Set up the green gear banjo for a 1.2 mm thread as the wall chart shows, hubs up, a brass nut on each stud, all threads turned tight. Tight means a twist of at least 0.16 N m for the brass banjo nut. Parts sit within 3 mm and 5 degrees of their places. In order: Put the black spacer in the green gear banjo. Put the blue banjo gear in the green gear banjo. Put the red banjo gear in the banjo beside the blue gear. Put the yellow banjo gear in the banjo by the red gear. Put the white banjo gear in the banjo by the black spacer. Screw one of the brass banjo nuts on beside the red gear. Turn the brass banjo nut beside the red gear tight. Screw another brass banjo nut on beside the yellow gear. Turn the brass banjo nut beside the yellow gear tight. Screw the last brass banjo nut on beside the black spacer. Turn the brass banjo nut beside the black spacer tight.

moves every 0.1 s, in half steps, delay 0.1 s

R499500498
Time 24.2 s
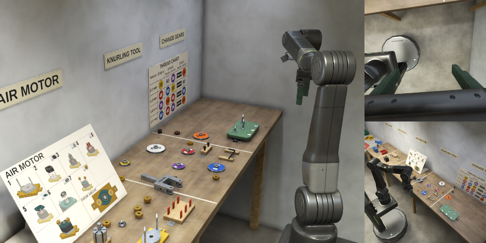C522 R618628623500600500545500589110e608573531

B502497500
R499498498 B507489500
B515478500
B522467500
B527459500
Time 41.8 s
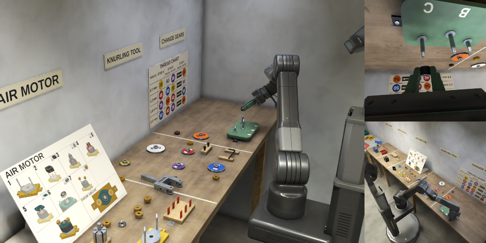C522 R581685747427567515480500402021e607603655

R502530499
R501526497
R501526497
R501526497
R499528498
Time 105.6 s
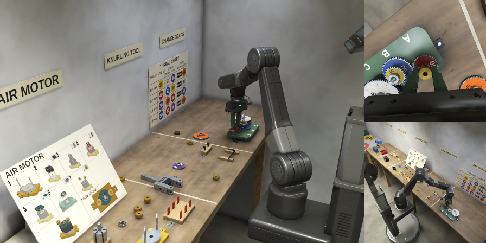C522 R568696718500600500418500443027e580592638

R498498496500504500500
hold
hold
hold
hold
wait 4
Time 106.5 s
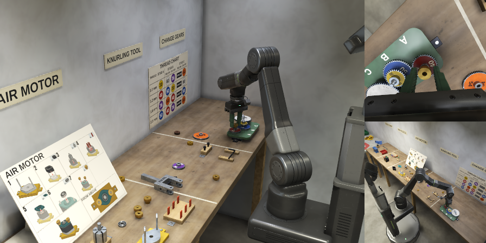C522 R568696718500600500415500447034e580592638

R502498499500454500500
R502498499500408500500
R501498497500394500500
R501498497500394500500
R501498497500392500500
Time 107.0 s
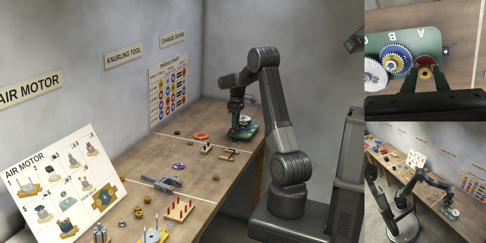C522 R568696718500600500465500406034e580592638

R501498497500392500500
R501498497500394500500
R501498497500394500500
R501498497500392500500
R499498498500392500500
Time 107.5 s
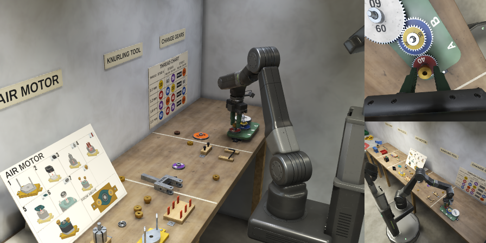C522 R568696718500600500562500421034e580592638

R499498498498392501500
R501498497498392501500
R501498497500394500500
R501498497502394499500
R501498497500392500500
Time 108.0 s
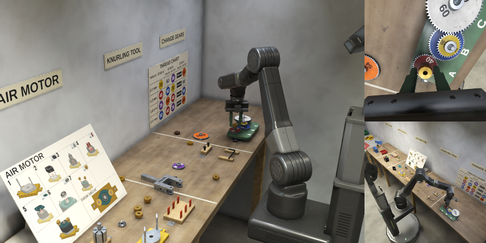C522 R568696718500600500599500512034e580592638

R501498497500392500500
R501498497500394500500
R501496497500394500500
R499498498500392500500
R499498498500392500500
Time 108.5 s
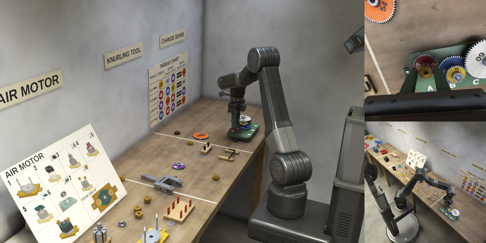C522 R568696718500600500541500591034e580592638

R501498497500392500500
R501498497500392500500
R501498497500394500500
R501498497501394502500
R501498497501392502500
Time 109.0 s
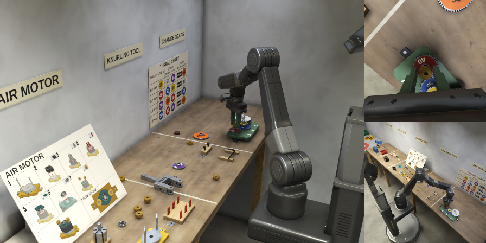C522 R568696718500600500443500582034e580592638

R501498497500392500500
R499498498500394500500
R499498498500400500500
R501498497500438500500
hold
